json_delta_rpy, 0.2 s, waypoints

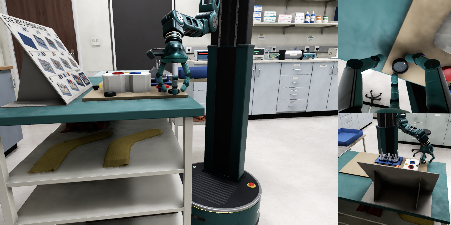R 505 49 890, 0 0 -100, -78 -63 0, 58, tips 0 -37 152, 32 19 153, -32 19 153. Base. Camera 1154 508 1014, -78 -58 -26, -59 80 -1

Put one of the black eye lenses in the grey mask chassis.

{"arm": {"position": {"x": -0.5, "y": -0.1, "z": 0.1}, "grip": 0.35, "thumb": {"thumb_x": 0.0, "thumb_y": 4.0, "thumb_z": 0.0}, "index": {"index_x": -4.0, "index_y": -2.5, "index_z": 0.0}, "middle": {"middle_x": 4.0, "middle_y": -2.5, "middle_z": 0.0}}, "base": {"forward": 0.3, "left": 0.0, "turn_left": 0.0}}
